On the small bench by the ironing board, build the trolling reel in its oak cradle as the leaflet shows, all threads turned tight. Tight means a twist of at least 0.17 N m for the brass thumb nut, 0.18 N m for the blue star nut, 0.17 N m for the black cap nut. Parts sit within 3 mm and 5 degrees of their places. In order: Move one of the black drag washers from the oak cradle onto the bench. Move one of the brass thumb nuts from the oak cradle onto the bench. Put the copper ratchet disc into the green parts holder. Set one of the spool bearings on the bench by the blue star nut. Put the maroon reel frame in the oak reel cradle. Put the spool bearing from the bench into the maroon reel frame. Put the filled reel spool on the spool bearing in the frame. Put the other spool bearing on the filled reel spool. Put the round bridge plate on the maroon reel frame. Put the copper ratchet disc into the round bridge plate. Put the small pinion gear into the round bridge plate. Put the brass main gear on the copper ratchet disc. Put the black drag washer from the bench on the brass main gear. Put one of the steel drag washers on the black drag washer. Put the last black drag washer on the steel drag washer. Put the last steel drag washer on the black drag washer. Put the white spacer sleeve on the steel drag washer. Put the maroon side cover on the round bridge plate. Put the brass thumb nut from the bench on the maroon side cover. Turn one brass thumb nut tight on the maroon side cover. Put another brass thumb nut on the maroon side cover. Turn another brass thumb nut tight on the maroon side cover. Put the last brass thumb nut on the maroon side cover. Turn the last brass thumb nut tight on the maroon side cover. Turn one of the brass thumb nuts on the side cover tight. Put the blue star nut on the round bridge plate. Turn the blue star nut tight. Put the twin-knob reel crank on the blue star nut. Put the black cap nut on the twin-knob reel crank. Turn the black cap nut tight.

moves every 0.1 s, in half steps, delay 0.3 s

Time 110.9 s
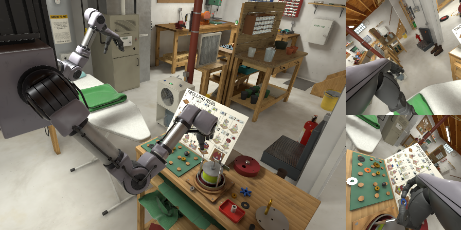C531 R548655449514599501511497599007t515529609i522560610m505544566r488542559l473539553e481639381 L419595593500600500427500431096t515512623i526395624m505394625r484394622l460398603e374610535

R539540469500528498500t501504498i500497498m500501499
R521556482500518498500t501505498i500496498m500500499
R507556493i500495498
R500536500t501506498m500500499r500500499l500501500
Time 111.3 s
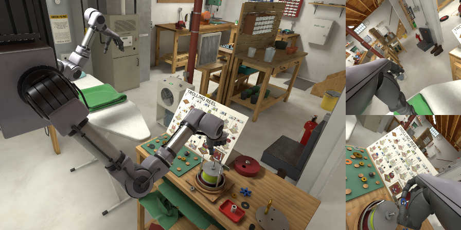C531 R559655440513599497538497593007t515529609i522560610m505544566r488542559l473539553e483637376 L419595593500600500427500431096t515512623i526395624m505394625r484394622l460398603e374610535

R500512500t501504499i500496499
Ri500496498m500500501r500499501l500500501
hold
hold
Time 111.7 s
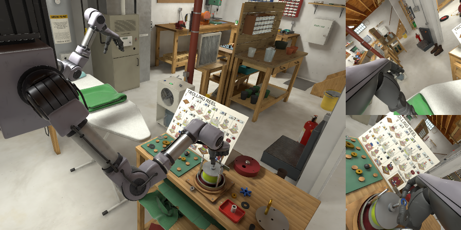C531 R562665437514599496545497589007t515530608i522560610m505544565r488542558l472539552e481639375 L419595593500600500427500431096t515512623i526395624m505394625r484394622l460398603e374610535

hold
hold
R498504502497500494500
R498506502492500489500
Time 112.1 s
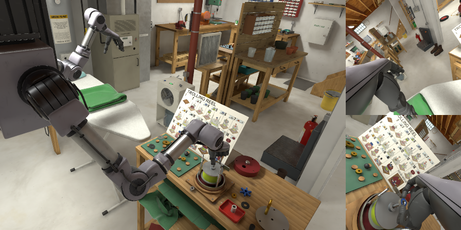C531 R562665437514599496545497589007t515530609i522560610m505544566r488542559l473539553e481639375 L419595593500600500427500431096t515512623i526395624m505394625r484394622l460398603e374610535

R498512502494500491500
R500516500497500494500
R500526500
R500534500
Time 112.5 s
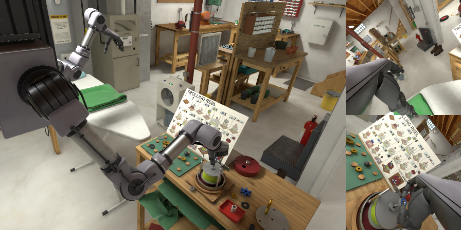C531 R562666437518598493545498589007t515530609i522560610m505544566r488542559l473539553e479640376 L419595593500600500427500431096t515512623i526395624m505394625r484394622l460398603e374610535

R500536500t501505498
R502528500500500498500t500504498
R502514500t500501500i500499500
Rt500499500i500501500
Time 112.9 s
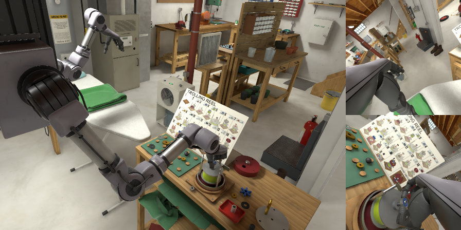C531 R562672437520598492545498590007t516529609i522559609m505544566r488542559l473539553e477642377 L419595593500600500427500431096t515512623i526395624m505394625r484394622l460398603e374610535

R500502500
Rt500499500i500501500
Rt500499500i500501500
Rt499496500i500504500
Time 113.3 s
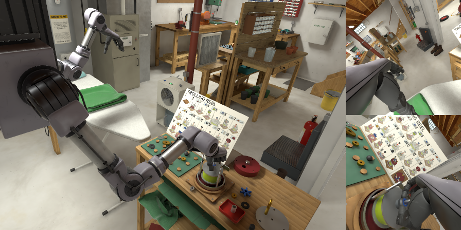C531 R562674437521598492545498590009t516528609i522560609m505544566r488542559l473539553e476642377 L419595593500600500427500431096t515512623i526395624m505394625r484394622l460398603e374610535

R500502500
Rt500498500i500502500
Rt500501500
Rt500502500m500500501
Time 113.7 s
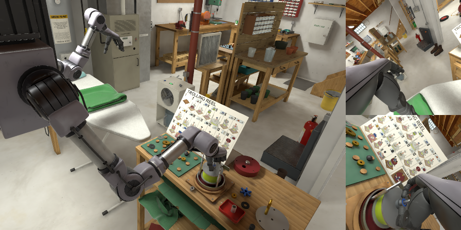C531 R562674437521598492545498590013t515526609i522562609m505544566r488542559l473539553e476642378 L419595593500600500427500431096t515512623i526395624m505394625r484394622l460398603e374610535

Rt500502500
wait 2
R500480500
R500454500
R502426502i500502500m500500502r500499502l500499502
R500416500t500501500m500499505r500499504l500499504
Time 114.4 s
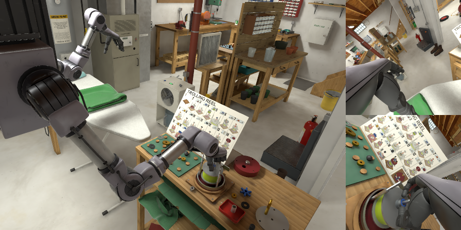C531 R562674437520598492545498590012t515526609i522563609m505544566r488542559l473539553e476642378 L419595593500600500427500431096t515512623i526395624m505394625r484394622l460398603e374610535

R500424500m500500505r500499505l500499504
R500442500m500500505r500499505l500499504
R500470500m500500503
R502488500m500500502r500500502
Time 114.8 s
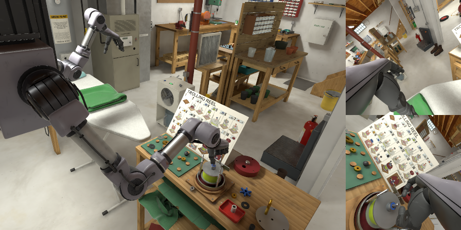C531 R562661437521598492545498589013t515527609i522565609m505544568r489541560l473538555e479640377 L419595593500600500427500431096t515512623i526395624m505394625r484394622l460398603e374610535

Rm500500501l500500501
R500500500m500500501
Ri500501501
Rt500498504i500505506m500500505
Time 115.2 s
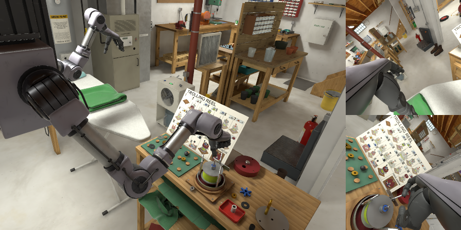C531 R562654437520598492545498589012t515527609i523565609m505544573r489540565l473537559e482638377 L419595593500600500427500431096t515512623i526395624m505394625r484394622l460398603e374610535

Rt500487512i501517514m500502521
Rt500475515i502531515m500522542
Rt500467511i503531509m500555545
Rt500472503i502523500m500554529
Ri501510498m500542509
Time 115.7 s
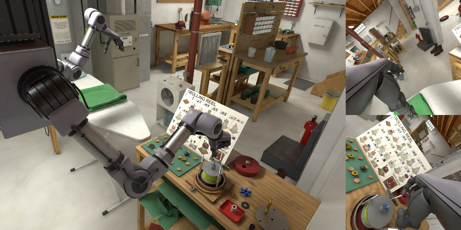C531 R562653437520598492545498590025t515520617i523577620m505543587r489540566l473537560e482638377 L419595593500600500427500431096t515512623i526395624m505394625r484394622l460398603e374610535

Rm500519500
hold
R500496500m500503500
R500480500
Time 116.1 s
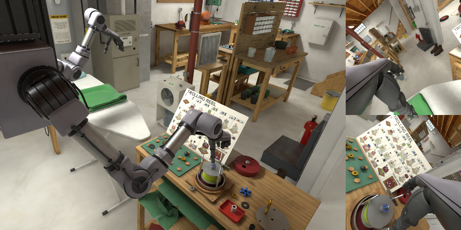C531 R562654437520598492545498590096t515489623i526606624m505601626r489540566l473537560e482638377 L419595593500600500427500431096t515512623i526395624m505394625r484394622l460398603e374610535

R503462495t500502501i500498501m500498500
R514458475501500504500t500505501i499495501m500495499
R526470449503502508500t500508502i499492501m500491500
R534500427504502510500t500511501i499490500m500490500
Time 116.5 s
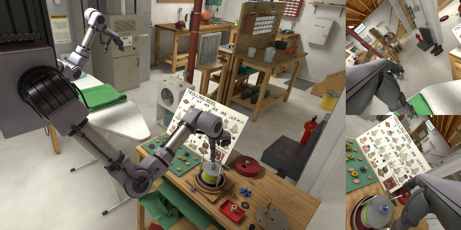C531 R562651437520598492545498590096t515487623i526606624m505607626r489540566l473537560e483638377 L419595593500600500427500431096t515512623i526395624m505394625r484394622l460398603e374610535

R538528416504502511500t500512501i499490500m500489501
R542542414504504511500t500509500i499490500m500489500
R542542414506504509500i499490500m500489500
R542542414506502509500t500502498i499489500m500489500
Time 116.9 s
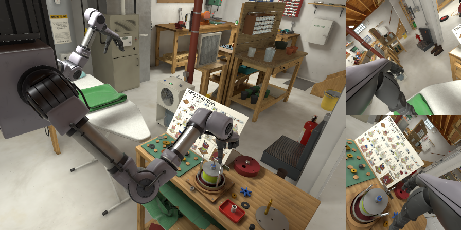C531 R567648426515599494545499589085t515496625i525595625m505597625r489540566l473537560e489631366 L419595593500600500427500431096t515512623i526395624m505394625r484394622l460398603e374609535

R542540412504502511500t500504499i499489500m500489500
R542540414504504511500t500508500i499489500m500489500
R539540420504504510500t500510500i499489500m500488500
R532532436503502508500t500511500i499489500m500488500
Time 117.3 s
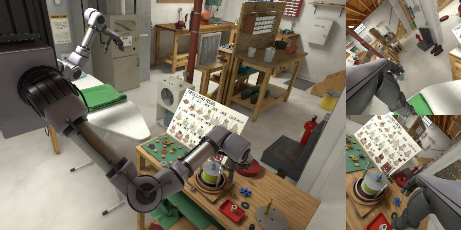C531 R576657408507600497547499588063t515505625i524582625m505583626r489540566l473537560e491622352 L419595593500600500427500431096t515512623i526395624m505394625r484394622l460398603e374609535

R522522454503502506500t500511500i499495500m500494500
R510510476t500511500i499495500m500495500
Rt500511500i500496500m500497500
Rt500501499i500497499m500497499
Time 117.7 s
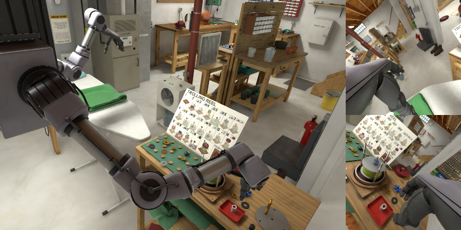C531 R583664393500600500549500587038t515516624i522569626m505568626r489540566l473537560e495617350 L419595593500600500427500431096t515512623i526395624m505394625r484394622l460398603e374610535

Rt500505499i500495499m500495499r500500499l500500499
Rt500502500i500499500m500499500r500500501l500501500 B501499500
Rl500500501 B506493500
Rt500499500r500500501l500500501 B515481500
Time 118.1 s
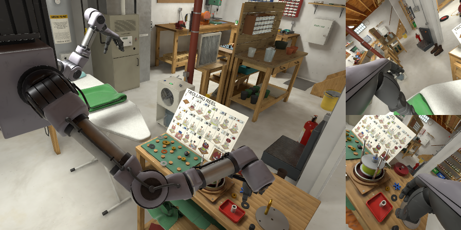C531 R584665391500600500549500587024t515525624i522564625m505565625r489540566l473537560e496616350 L419595593500600500427500431096t515512623i526395624m505394625r484394622l460398603e374610535

R504498499t500502500i500501500m500501500 B524468500
B531459501
B533456501
B531459501
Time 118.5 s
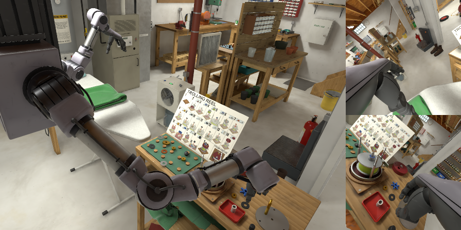C531 R589665391500600500550500587022t515527624i522564625m505564625r489540566l473538560e500616349 L425595592500600500427500431096t515512623i526395624m505394625r484394622l460398603e378610535

B524469500
B515481500
hold
hold
